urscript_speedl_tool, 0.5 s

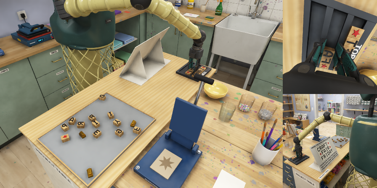R 373 731 1236, 0 100 0, 75 0 -66, 33. Base. Camera 770, 0 62 79, 100 0 0

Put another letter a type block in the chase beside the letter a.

speedl(in_tool([-0.005, 0.000, 0.008, 0.00, 0.00, 0.00]), a=5)
rq_move(201)
set_base([0.000, 0.000, 0.000])
